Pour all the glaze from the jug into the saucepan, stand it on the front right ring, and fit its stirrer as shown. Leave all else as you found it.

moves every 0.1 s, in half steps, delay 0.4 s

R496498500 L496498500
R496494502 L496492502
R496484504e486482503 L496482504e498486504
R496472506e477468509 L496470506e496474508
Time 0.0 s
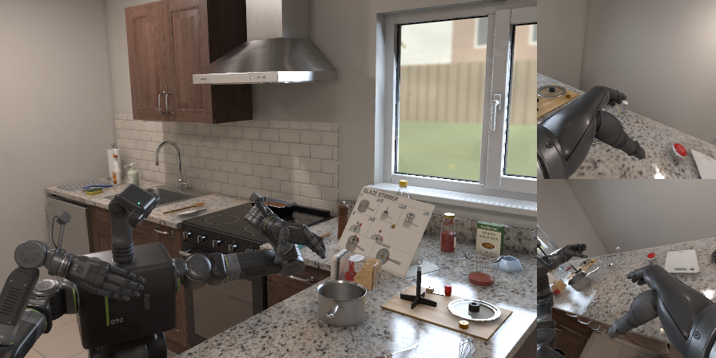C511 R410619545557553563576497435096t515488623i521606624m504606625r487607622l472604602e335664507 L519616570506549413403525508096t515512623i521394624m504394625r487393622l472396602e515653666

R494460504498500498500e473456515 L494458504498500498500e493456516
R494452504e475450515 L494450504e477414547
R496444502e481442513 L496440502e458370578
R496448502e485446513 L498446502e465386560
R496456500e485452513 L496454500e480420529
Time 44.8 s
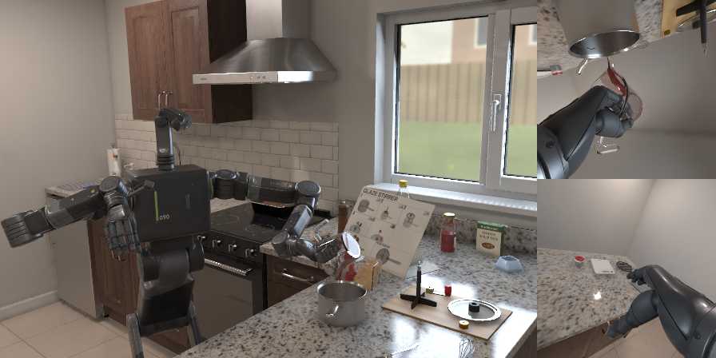C511 R407611577535588469507464407096t515488623i521606624m504606625r487607622l472604602e314605613 L552626633566432467477440577000t516457623i521440624m504444625r487442620l473439609e536613733

hold
hold
hold
hold
hold
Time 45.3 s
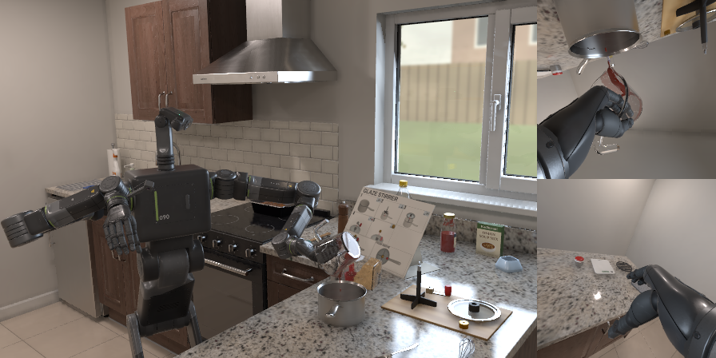C511 R407611577535588469507464407096t515488623i521606624m504606625r487607622l472604602e314605613 L552626633566432467477440577000t516457623i521440624m504444625r487442620l473439609e536613733

hold
hold
hold
hold
hold
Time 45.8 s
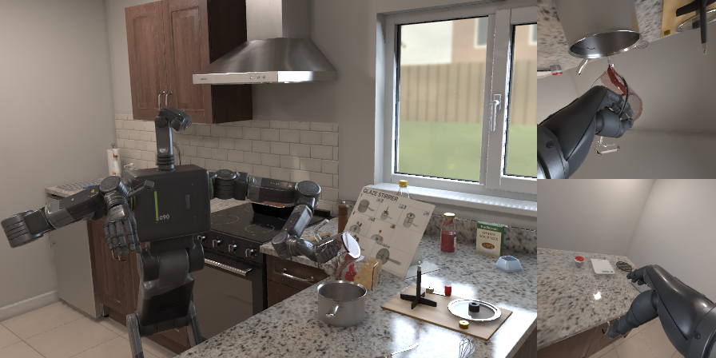C511 R407611577535588469507464407096t515488623i521606624m504606625r487607622l472604602e314605613 L552626633566432467477440577000t516457623i521440624m504444625r487442620l473439609e536613733

Lt500470483i499507498
hold
hold
hold
hold
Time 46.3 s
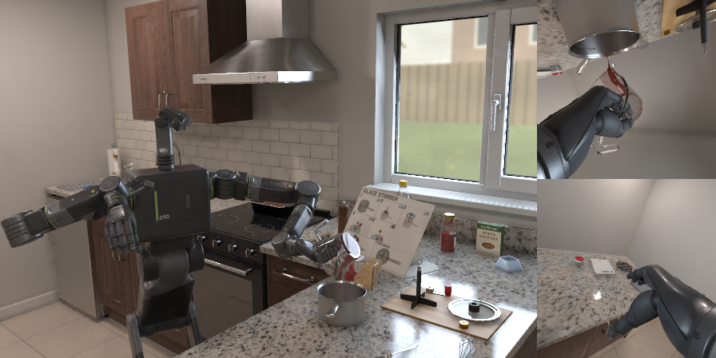C511 R407611577535588469507464407096t515488623i521606624m504606625r487607622l472604602e314605613 L552626633566432467477440577000t516457623i521440624m504444625r487442620l473439609e536613733

hold
hold
hold
hold
hold
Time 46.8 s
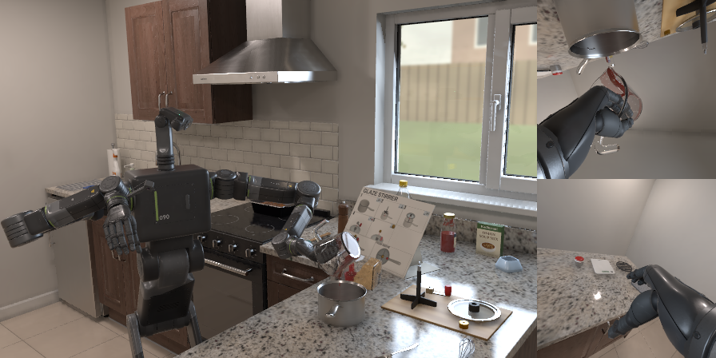C511 R407611577535588469507464407096t515488623i521606624m504606625r487607622l472604602e314605613 L552626633566432467477440577000t516456623i520439624m504444625r487442620l473440609e536613733

hold
hold
hold
hold
hold
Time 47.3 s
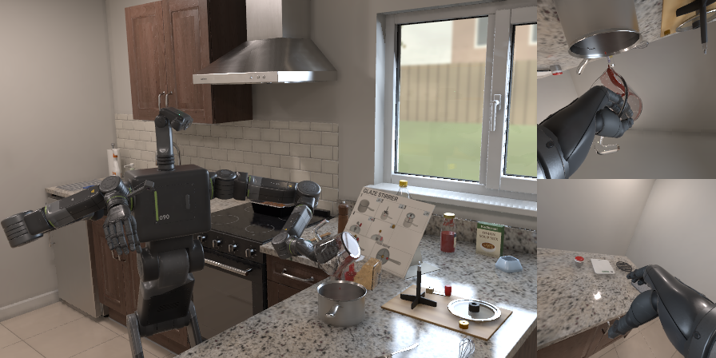C511 R407611577535588469507464407096t515488623i521606624m504606625r487607622l472604602e314605613 L552626633566432467477440577000t516456623i520439624m504444625r487442620l473440609e536613733

hold
hold
hold
hold
hold
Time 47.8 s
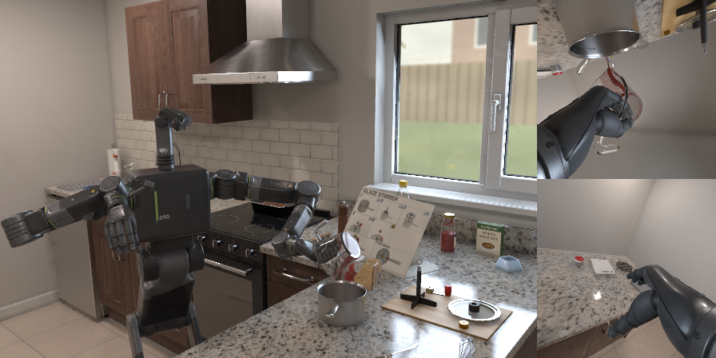C511 R407611577535588469507464407096t515488623i521606624m504606625r487607622l472604602e314605613 L552626633566432467477440577000t516456623i520439624m504444625r487442620l473440609e536613733

hold
hold
hold
hold
hold
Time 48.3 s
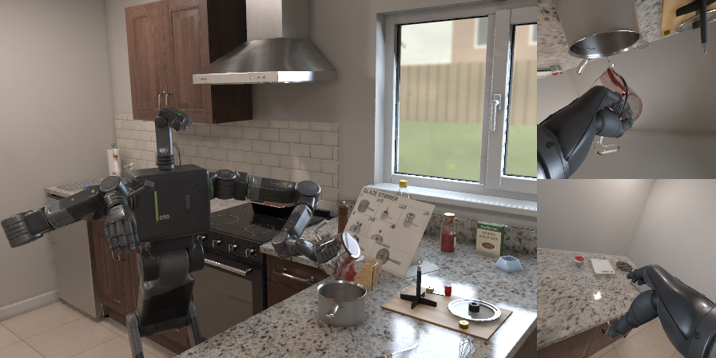C511 R407611577535588469507464407096t515488623i521606624m504606625r487607622l472604602e314605613 L552626633566432467477440577000t516456623i520439624m504444625r487442620l473440609e536613733

hold
hold
hold
hold
hold
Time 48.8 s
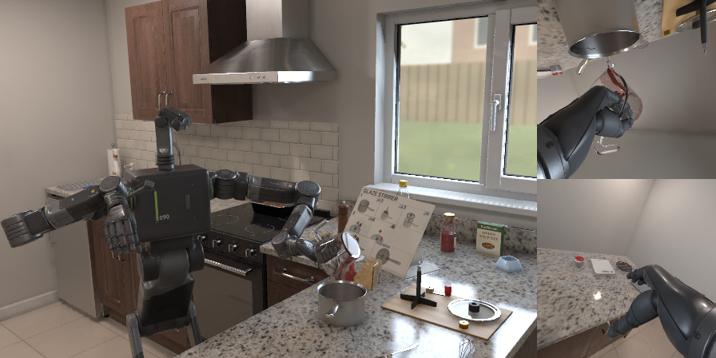C511 R407611577535588469507464407096t515488623i521606624m504606625r487607622l472604602e314605613 L552626633566432467477440577000t516456623i520439624m504444625r487442620l473440609e536613733

hold
hold
hold
hold
hold
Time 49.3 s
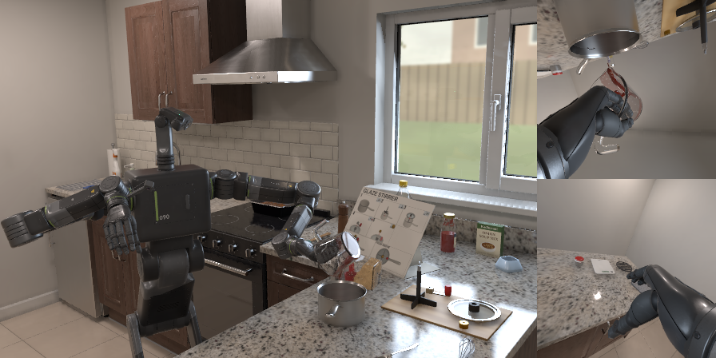C511 R407611577535588469507464407096t515488623i521606624m504606625r487607622l472604602e314605613 L552626633566432467477440577000t516456623i520439624m504444625r487442620l473440609e536613733

hold
hold
hold
hold
hold
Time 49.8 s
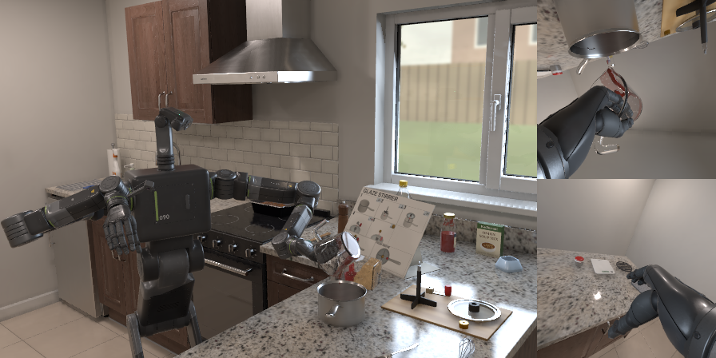C511 R407611577535588469507464407096t515488623i521606624m504606625r487607622l472604602e314605613 L552626633566432467477440577000t516456623i520439624m504444625r487442620l473440609e536613733

hold
hold
hold
hold
hold
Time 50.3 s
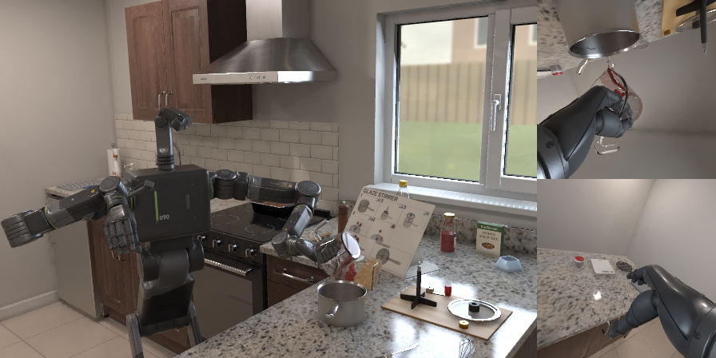C511 R407611577535588469507464407096t515488623i521606624m504606625r487607622l472604602e314605613 L552626633566432467477440577000t516456623i520439624m504444625r487442620l473440609e536613733

hold
Lt499470483r501502500
hold
hold
hold
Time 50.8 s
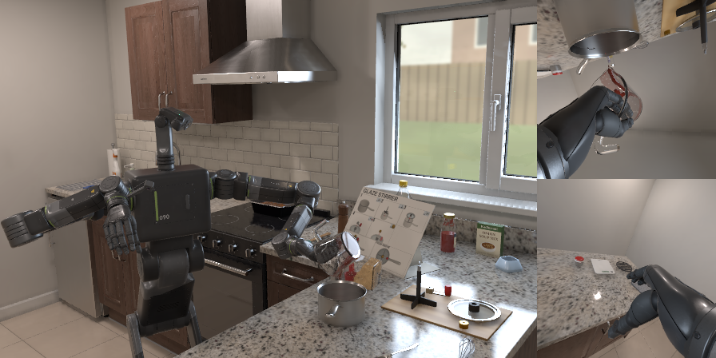C511 R407611577535588469507464407096t515488623i521606624m504606625r487607622l472604602e314605613 L552626633566432467477440577000t516456623i520439624m504444625r487442620l473440609e536613733

hold
hold
hold
hold
hold
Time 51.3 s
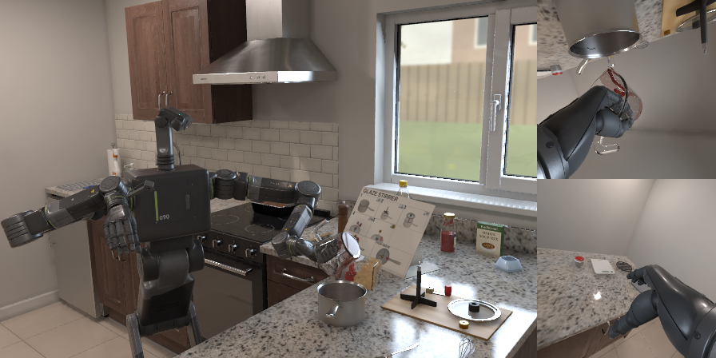C511 R407611577535588469507464407096t515488623i521606624m504606625r487607622l472604602e314605613 L552626633566432467477440577000t515456623i520439624m504444625r488442621l473440609e536613733

hold
hold
hold
hold
hold
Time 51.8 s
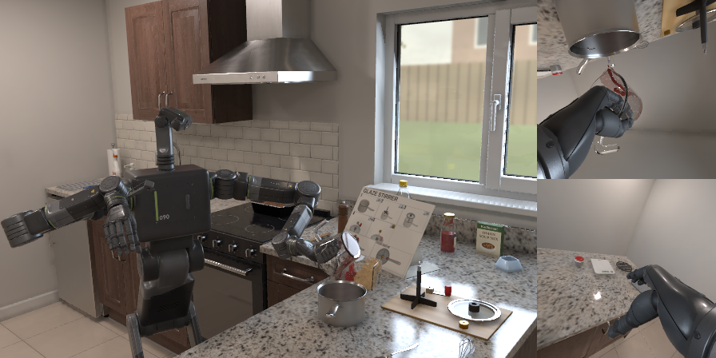C511 R407611577535588469507464407096t515488623i521606624m504606625r487607622l472604602e314605613 L552626633566432467477440577000t515456623i520439624m504444625r488442621l473440609e536613733

hold
hold
hold
hold
hold
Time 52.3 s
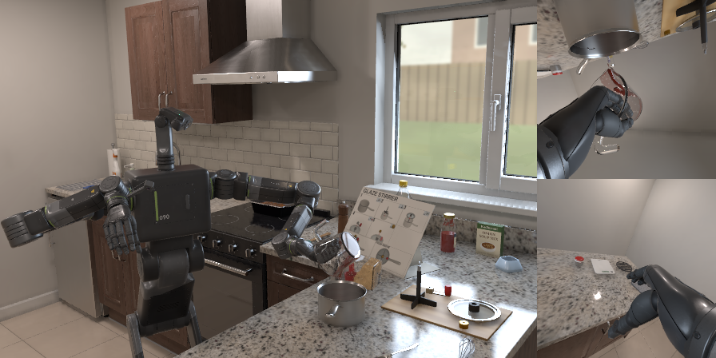C511 R407611577535588469507464407096t515488623i521606624m504606625r487607622l472604602e314605613 L552626633566432467477440577000t515456623i520439624m504444625r488442621l473440609e536613733

hold
hold
hold
hold
hold
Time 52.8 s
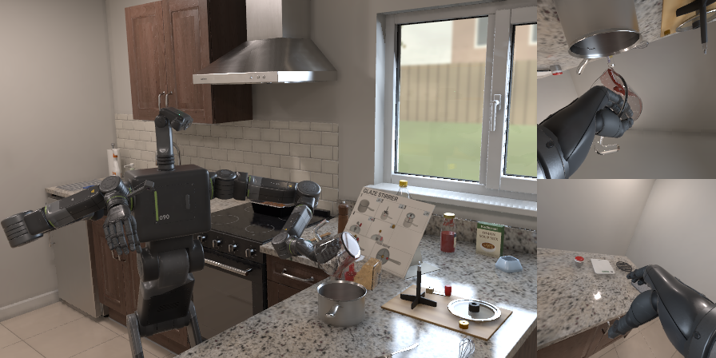C511 R407611577535588469507464407096t515488623i521606624m504606625r487607622l472604602e314605613 L552626633566432467477440577000t515456623i520439624m504444625r488442621l473440609e536613733

hold
hold
Li501508498r500503499l499502500
hold
hold
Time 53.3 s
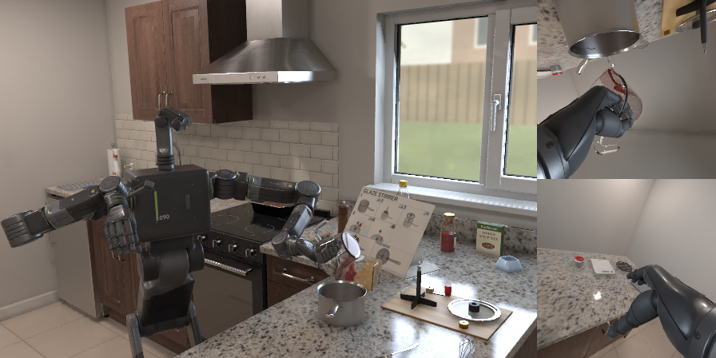C511 R407611577535588469507464407096t515488623i521606624m504606625r487607622l472604602e314605613 L552626633566432467477440577000t515456623i520439624m504444625r488442621l473440609e536613733

hold
hold
hold
hold
hold
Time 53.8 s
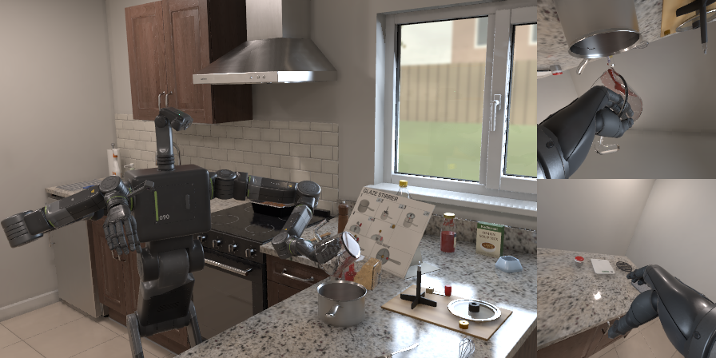C511 R407611577535588469507464407096t515488623i521606624m504606625r487607622l472604602e314605613 L552626633566432467477440577000t516456623i522439624m504444625r488442621l473440609e536613733

hold
hold
hold
hold
hold
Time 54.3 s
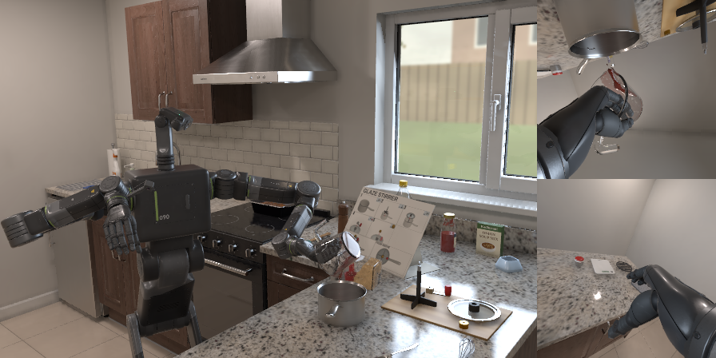C511 R407611577535588469507464407096t515488623i521606624m504606625r487607622l472604602e314605613 L552626633566432467477440577000t516456623i522439624m504444625r488442621l473440609e536613733

hold
hold
hold
hold
hold
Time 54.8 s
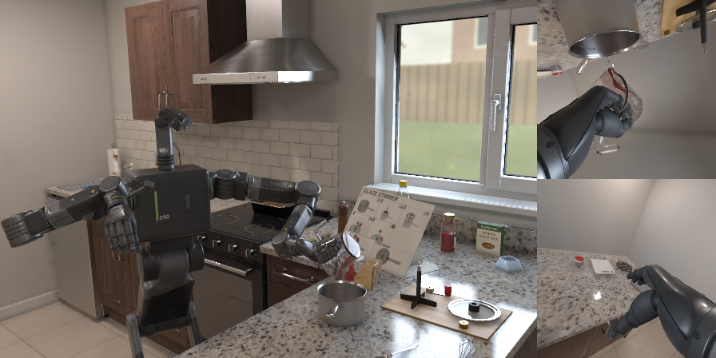C511 R407611577535588469507464407096t515488623i521606624m504606625r487607622l472604602e314605613 L552626633566432467477440577000t516456623i522439624m504444625r488442621l473440609e536613733

hold
hold
hold
hold
hold
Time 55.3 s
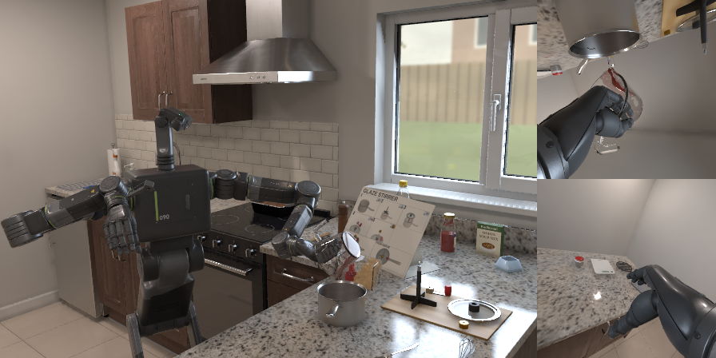C511 R407611577535588469507464407096t515488623i521606624m504606625r487607622l472604602e314605613 L552626633566432467477440577000t516456623i522439624m504444625r488442621l473440609e536613733

hold
hold
hold
hold
hold
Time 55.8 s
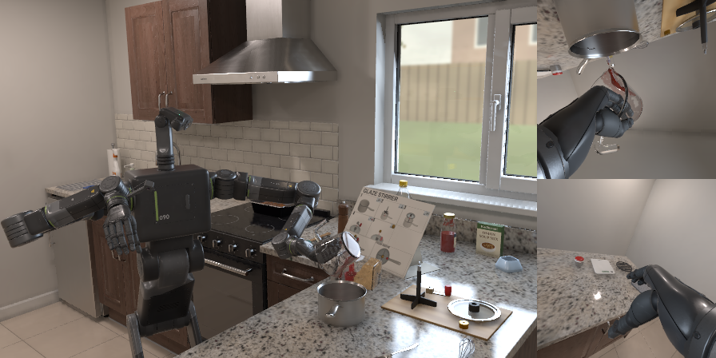C511 R407611577535588469507464407096t515488623i521606624m504606625r487607622l472604602e314605613 L552626633566432467477440577000t516456623i522439624m504444625r488442621l473440609e536613733

hold
hold
hold
Li499507499m500509496
hold
